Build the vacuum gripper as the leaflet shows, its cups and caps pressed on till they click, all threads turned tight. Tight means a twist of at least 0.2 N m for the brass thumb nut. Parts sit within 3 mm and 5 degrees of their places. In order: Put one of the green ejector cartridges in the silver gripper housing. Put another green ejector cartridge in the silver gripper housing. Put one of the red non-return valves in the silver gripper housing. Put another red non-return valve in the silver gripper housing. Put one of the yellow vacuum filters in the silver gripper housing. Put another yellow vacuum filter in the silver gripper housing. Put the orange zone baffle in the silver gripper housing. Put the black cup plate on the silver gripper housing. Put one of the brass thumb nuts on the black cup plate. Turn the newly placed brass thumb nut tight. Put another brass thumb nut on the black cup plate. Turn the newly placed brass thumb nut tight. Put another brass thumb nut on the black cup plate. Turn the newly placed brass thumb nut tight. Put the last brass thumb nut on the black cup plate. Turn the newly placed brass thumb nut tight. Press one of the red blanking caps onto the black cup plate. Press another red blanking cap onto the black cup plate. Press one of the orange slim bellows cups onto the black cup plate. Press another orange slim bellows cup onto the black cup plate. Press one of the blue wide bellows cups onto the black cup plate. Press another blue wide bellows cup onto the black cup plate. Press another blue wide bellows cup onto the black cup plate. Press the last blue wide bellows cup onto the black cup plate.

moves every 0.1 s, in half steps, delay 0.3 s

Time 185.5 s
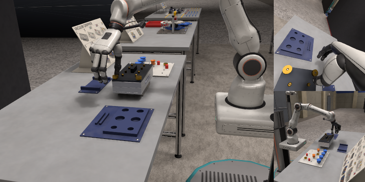C522 R464590519499600500444500417081t514513676i534615678m509615678r486557594l470555584e578503532

R506478500498490501500t499501500i500488500m500488500
R507486512498484501500i500488500m500488500
R505496519499478498500t500505500i500499500m500500499
R505498519499476498500t501518500i499497499m500497499r500500498l500501498
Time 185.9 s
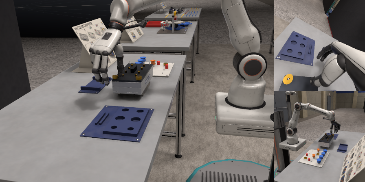C522 R465589513500600500444500417081t522508677i534610678m509610678r486557594l470555584e579502530

R507500523500474500500t500505500i500496500m500496500r500499500l501500500
R505500526500474500500t500505500i500496500m500496501r500500501
R505500526499472498500t500505500i500497501m500496501r500500501
R507500523499472498500t500513500i500498500m500498500l500500501
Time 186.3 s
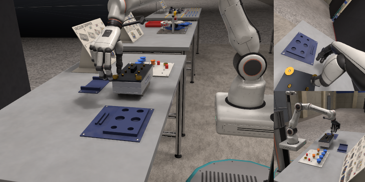C522 R466587516500600500458500409066t521513677i534600678m509601677r486557593l470555584e576504532

R507500523499474498500t500514500
R507500523501474497500t500514500m500499500
R506500521501476497500t500504499i500497499m500498499
R504500518499478498500t501515497i499491498m500492497r500500497l500501497
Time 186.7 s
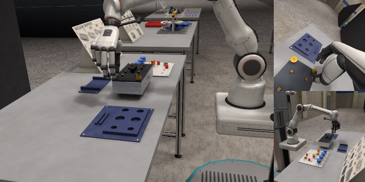C522 R467587521499600500478500403051t522523677i534595678m509595678r486557594l470555584e570507535

R505506513499484498500t500503500i500500501m500499500r499500500l501500500
R504512509502490499500i500503501m500502501r500500501
R502516506502494499500t499498501i500503501m500503502r500500501l500500501
R503514501i500502500m500502501
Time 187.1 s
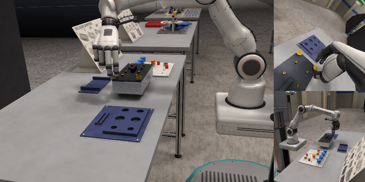C522 R468587525499600500494500400037t522534676i534593678m509593677r486557594l470555585e564510537

R503508501t500501500m500501500
Rl501500501
hold
hold
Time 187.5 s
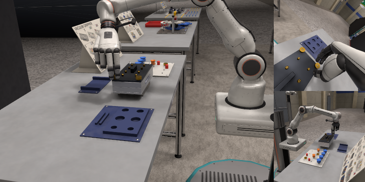C522 R468591527500600500501500400033t521539676i533593678m509593678r486557594l469556584e562512538

R502498499t500504500i500494500m500495500
R504498499500506500500
R504498499500528500500t500504500i500494500m500495500
R504498500500552500500t500504500i500494500m500495500
R504498500498562501500i500494500m500495500
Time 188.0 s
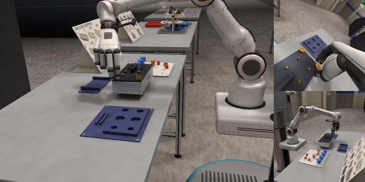C522 R468591527500600500501500400029t522541676i534591678m509591678r486557593l470556585e562512538

R504498500499560503500t500504500i500494500m500495500
R503498501501556504500t500501500i500498500m500499500
R502500499501556504500t502512497i499494498m499494497r500500498l500500498
R502500499501556504500t503525492i497488495m499488494r500500496l500500496
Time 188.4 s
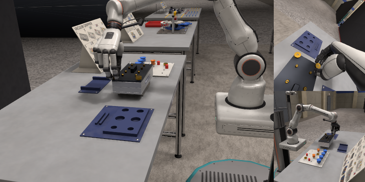C522 R468591526502600500464500407020t521544677i534584679m509586678r486557593l470556585e571506536

R503498501501556502500t505534487i497484493m499483491r500500496l501500496
R502498499501554502500t507533488m499486494r500500496l501501496
R500498500501556504500t509527491i497487495m499487495r500500496l501501496
R503498501501554504500t510525492i497488496r500501496
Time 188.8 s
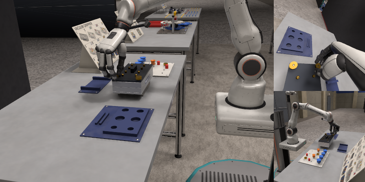C522 R468591526501600500429501429015t518547676i534582678m509584677r486557591l470556582e583501533

R501498502503554501500t512529490i496487495m500486494r500501496l500501497
R501498502503550501500t512532488i496484494m500483493r500501496l500501497
R501498502503548501500t513533488r500501496l500501497
R501498502501538502500t514533487m499483492r500501496l500501497
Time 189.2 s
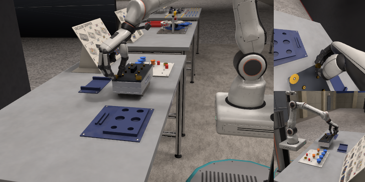C522 R469591526501600499407501463014t516547676i535581678m508585678r486557586l470557578e594498529

R501498502501520502500r499501497l500501497
Rt515534487r499502498l500501498
R501498502
Rt517534488i495483494m498482492r500502499
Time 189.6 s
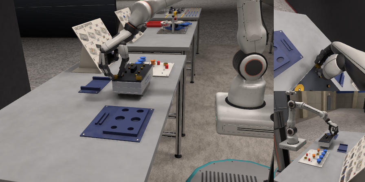C522 R468591526500600499400500492014t515547675i535581678m509585678r486558581l469558574e599497527

R501498502500510500500
R501498502500526500500
R501500504502540499500t518534487i496483493
R501500504502546499500
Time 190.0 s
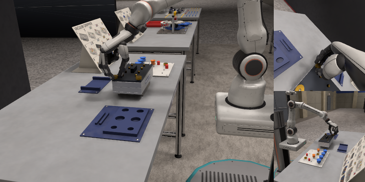C522 R468591526500600500400500493014t515547676i534581678m509585678r486560580l469559572e600497527

R503500501500550500500t520535487
R501498497500540500500t519535486i496481492m500487493
R500498500502522499500
Rt511534487m500485493
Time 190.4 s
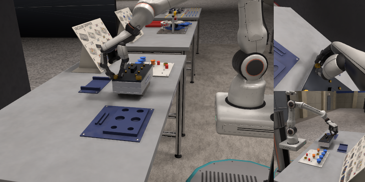C522 R468591526500600500401500516013t515547676i534582678m508582677r486560579l469559572e601496526

R501498502
hold
Rt506519494i497490496m500491496
Rt501502500i500499500m500499500
